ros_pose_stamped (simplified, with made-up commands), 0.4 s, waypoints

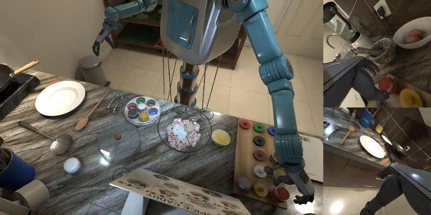R 382 -405 103, 0 0 -100, 100 0 0, 96, tips 15 -12 123, 21 106 124, 4 106 125. L 260 777 84, 0 -1 -100, 14 -99 1, 60, tips 15 -9 125, 24 -84 126, 6 -84 125. Base. Camera 728 645 796, -38 -50 -78, -79 61 -1
right_pose: {position: {x: 0.3823, y: -0.4050, z: 0.1028}, orientation: {x: 0.707, y: 0.707, z: 0.000, w: 0.000}}
right_gripper: {position: 0.0960}
right_thumb: {thumb_x: 0.0150, thumb_y: -0.0120, thumb_z: 0.1231}
right_index: {index_x: 0.0212, index_y: 0.1056, index_z: 0.1243}
right_middle: {middle_x: 0.0040, middle_y: 0.1063, middle_z: 0.1253}
left_pose: {position: {x: 0.2601, y: 0.7768, z: 0.0839}, orientation: {x: 0.998, y: 0.070, z: -0.001, w: 0.003}}
left_gripper: {position: 0.0597}
left_thumb: {thumb_x: 0.0154, thumb_y: -0.0091, thumb_z: 0.1247}
left_index: {index_x: 0.0239, index_y: -0.0839, index_z: 0.1256}
left_middle: {middle_x: 0.0060, middle_y: -0.0838, middle_z: 0.1252}
base: {forward: 0.0000, left: 0.0000, turn_left: 0.000}

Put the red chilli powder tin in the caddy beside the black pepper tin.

right_pose: {position: {x: 0.3822, y: -0.4050, z: 0.1028}, orientation: {x: 0.707, y: 0.707, z: -0.001, w: 0.000}}
left_pose: {position: {x: 0.2599, y: 0.7772, z: 0.0467}, orientation: {x: 0.998, y: 0.070, z: 0.000, w: 0.000}}
left_gripper: {position: 0.0600}
left_thumb: {thumb_x: 0.0156, thumb_y: -0.0088, thumb_z: 0.1247}
left_index: {index_x: 0.0239, index_y: -0.0841, index_z: 0.1256}
left_middle: {middle_x: 0.0060, middle_y: -0.0840, middle_z: 0.1253}
base: {forward: -0.0001, left: -0.0001, turn_left: 0.000}
